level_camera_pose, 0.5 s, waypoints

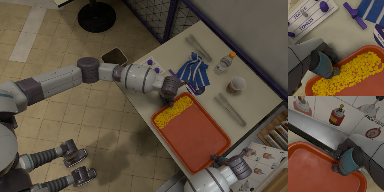R 438 1107 18, -34 82 46, 48 57 -66, 12, tips 21 46 153, 33 78 154, 9 78 154. L 198 1105 342, 33 82 -47, 48 -58 -66, 10, tips 22 -48 154, 33 -79 155, 9 -77 153. Base. Camera 1884, 3 94 33, 100 -3 0
R610777255466582546548557434012t500500500i500500500m500500500 L550776335533582453548442434010t500500500i500500500m500500500 B500500500

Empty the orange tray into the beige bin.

R610774254466582546548557434000t502518494i499494499m499493498 L549774336534581453548442434000t503472488i498514496m499511496
